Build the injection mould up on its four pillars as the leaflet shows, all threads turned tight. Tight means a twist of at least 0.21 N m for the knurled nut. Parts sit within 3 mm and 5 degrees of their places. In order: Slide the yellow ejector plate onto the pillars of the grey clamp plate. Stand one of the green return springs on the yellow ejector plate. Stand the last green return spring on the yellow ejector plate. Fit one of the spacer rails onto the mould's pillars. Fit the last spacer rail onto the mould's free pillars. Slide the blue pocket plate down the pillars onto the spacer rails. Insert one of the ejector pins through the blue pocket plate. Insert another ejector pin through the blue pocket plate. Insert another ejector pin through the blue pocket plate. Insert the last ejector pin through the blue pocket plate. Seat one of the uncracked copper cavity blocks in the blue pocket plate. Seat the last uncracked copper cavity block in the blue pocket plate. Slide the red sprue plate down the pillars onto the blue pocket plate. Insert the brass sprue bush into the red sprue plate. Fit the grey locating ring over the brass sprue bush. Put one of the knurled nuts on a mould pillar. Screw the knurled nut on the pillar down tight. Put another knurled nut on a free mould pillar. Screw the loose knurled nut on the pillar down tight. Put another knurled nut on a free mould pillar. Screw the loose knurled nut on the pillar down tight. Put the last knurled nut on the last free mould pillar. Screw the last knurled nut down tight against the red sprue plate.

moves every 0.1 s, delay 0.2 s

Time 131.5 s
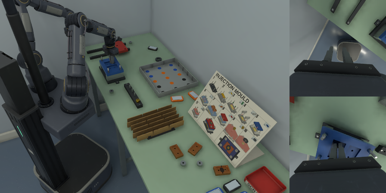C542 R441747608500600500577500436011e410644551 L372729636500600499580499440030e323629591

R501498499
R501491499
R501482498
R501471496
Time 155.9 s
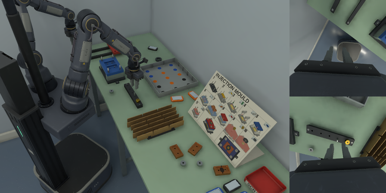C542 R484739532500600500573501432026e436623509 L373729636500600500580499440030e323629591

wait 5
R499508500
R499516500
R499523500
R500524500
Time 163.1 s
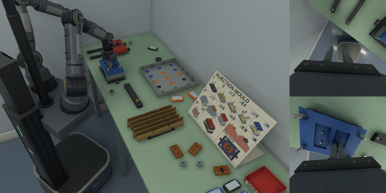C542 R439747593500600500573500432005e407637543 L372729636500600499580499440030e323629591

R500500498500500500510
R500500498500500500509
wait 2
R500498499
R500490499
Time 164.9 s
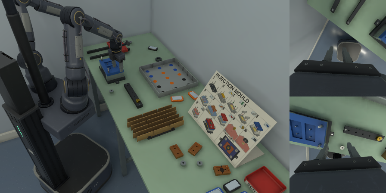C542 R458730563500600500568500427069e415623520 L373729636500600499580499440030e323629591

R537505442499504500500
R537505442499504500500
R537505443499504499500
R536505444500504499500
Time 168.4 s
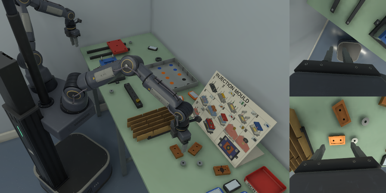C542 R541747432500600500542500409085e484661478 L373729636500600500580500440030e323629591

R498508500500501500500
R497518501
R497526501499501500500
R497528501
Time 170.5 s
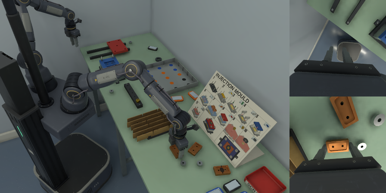C542 R540763433500600500540500408072e488668478 L373729636500600500580500440030e323628592

hold
R499491500
R499482500
R498470499
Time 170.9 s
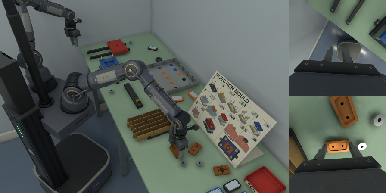C542 R540763433500600499540500408072e488668478 L373729636500600500580500440030e323628592

R497462501
R494458508500498500500
R489462517500495500500
R482472529500491500500e481468520
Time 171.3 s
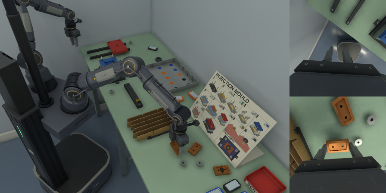C542 R540753433500600500540500408072e485662479 L373729636500600500580500440030e323628591

R476482538500489500500e477467523
R471489546501487500500e472466522
R468492547500486500500
R467493549500486500500
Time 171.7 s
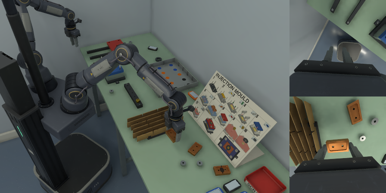C542 R534741444500600499550499414072e477649487 L373729636500600500580500440030e323629591

R468493550500486501500
R468493551501486501500
R468493550500486500500
R468492550500486500500
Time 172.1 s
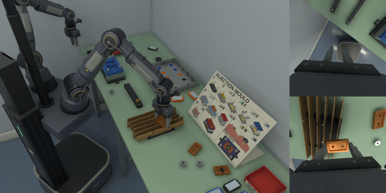C542 R521739465500600499567499426072e463635493 L373729636500600500580500440030e323629591

R468492550500486500500e471483500
R468493550501486501500
R467493552501485501500
R468493551500485500500
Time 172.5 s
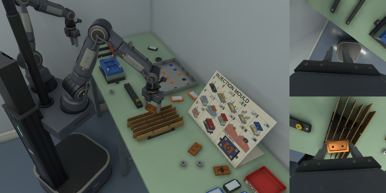C542 R508737486501600499580499440072e449626493 L373729636500600500580500440030e323629591

R468493550500485500500
R468493550500486500500
R467493551501486501500
R468493550501486501500
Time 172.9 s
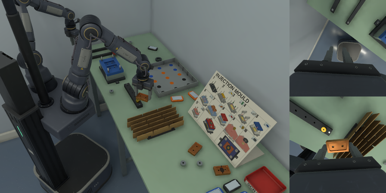C542 R496734507501600499591499459072e440622491 L373729636500600500580500440030e323629591

R468493550500486500500e490498515
R468493550500485500500
R468493551500485500500
R468493550501486501500
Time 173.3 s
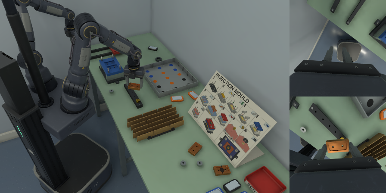C542 R483732528500600499598500478072e436621493 L373729636500600500580500440030e323629591

R469494549501486501500
R469493550501485500500
R468493550500485500500
R468494550500486500500e487505532
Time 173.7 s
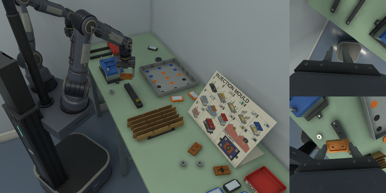C542 R470730550500600500600500499072e433621503 L373729636500600500580500440030e323629591

R468496550501486500500e486507534
R469497549501486500500
R470498547500486500500
R472501544500487500490
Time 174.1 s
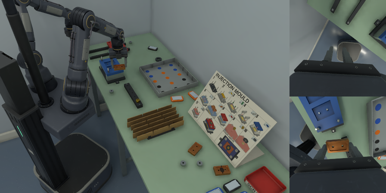C542 R457728571500600499598500520072e428623515 L373729636500600500580500440030e323629591

R477505536501490500490
R484513526501493500490
R490521515501495501500
R496522507
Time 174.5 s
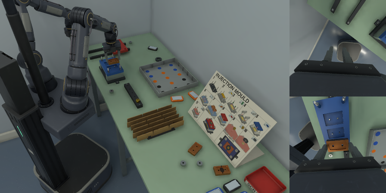C542 R445729590501600499593500538071e424627528 L373729636500600500580499440030e323628591

R499517501
R501508498
hold
R500498499
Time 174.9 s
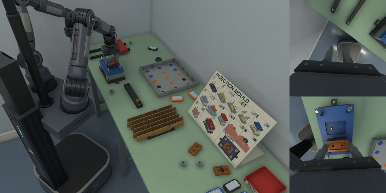C542 R443738595500600500591500542071e424631535 L373729636500600499580499440030e323628591

hold
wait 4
R501499498
R501499497
hold
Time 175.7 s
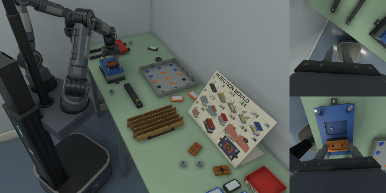C542 R443739594500600500591500542071e424632535 L373729636500600499580499440030e323628591

hold
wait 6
R499502499500500499500
R499506499
R499509499
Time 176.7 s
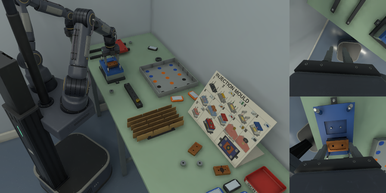C542 R443739594500600500591500542071e424632535 L373729636500600499580499440030e323628591

R500510499
R500509499
R500507499
R500504499
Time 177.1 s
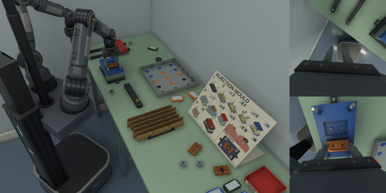C542 R443743594501600500591500542071e424633537 L373729636500600499580499440030e323628591

hold
hold
R500502499500500500510
hold
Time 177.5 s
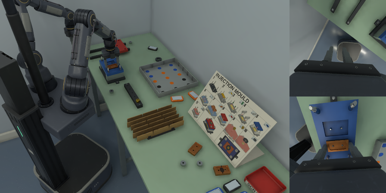C542 R443744594501600500591500542071e424634538 L372729636500600499580499440030e323628591

hold
hold
hold
hold
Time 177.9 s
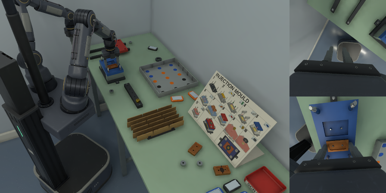C542 R443745594501600499591500542075e424634538 L372729636500600499580499440030e323629591

R500495498
R500487499e496496495
R501477497500501500500
R503469494500503500500
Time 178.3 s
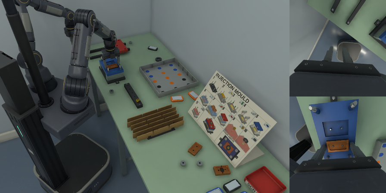C542 R443744594501600499591500542081e424634538 L373729636500600499580499440030e323629591

R509468487500506500510
R517475479500510499500
R523486471499514499500
R526493466499517498500
